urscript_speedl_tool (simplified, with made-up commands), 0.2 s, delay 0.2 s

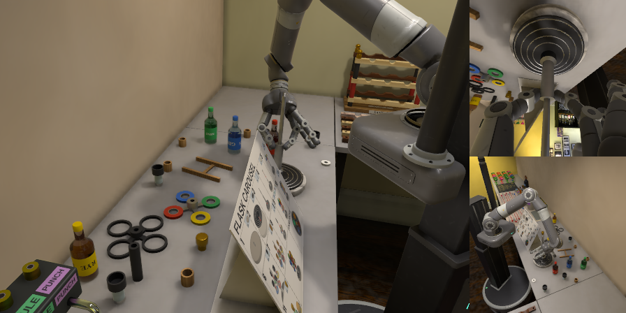R 162 515 1072, 2 79 -62, 100 0 2, 21, tips 0 -24 175, 30 113 166, 0 20 178, -30 111 168. Base. Camera 660, 2 47 88, 100 -3 0

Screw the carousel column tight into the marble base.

speedl(in_tool([-0.003, 0.006, 0.002, 0.39, 0.03, 0.47]), a=5)
rq_move(245)
set_thumb([0.000, 0.000, 0.000])
set_index([0.000, -0.028, 0.017])
set_middle([0.000, 0.000, 0.000])
set_ring([0.000, -0.025, 0.014])
set_base([0.000, 0.000, 0.00])
